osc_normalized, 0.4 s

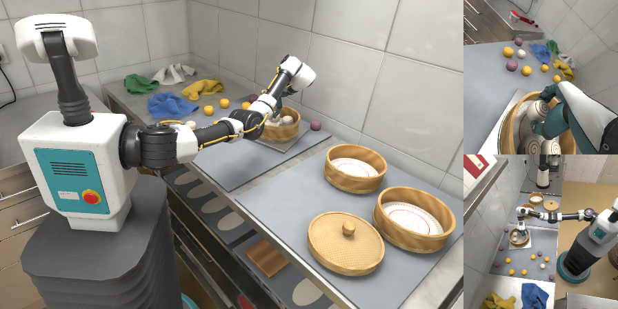R 547 -495 143, 5 8 -100, 57 82 9, 37, tips 15 21 124, 24 72 125, 7 72 125, -10 42 58, -22 41 53. Base. Camera -636 -420 759, 81 6 -58, 8 -100 1

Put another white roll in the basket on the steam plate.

[0.000, 0.002, -0.007, 0.000, 0.000, 0.000, 0.54, 0.000, 0.000, 0.000, 0.000, 0.000, 0.000, 0.000, 0.000, 0.000, 0.000, 0.000, 0.000, 0.000, 0.000, 0.000, 0.000, 0.000, 0.000]
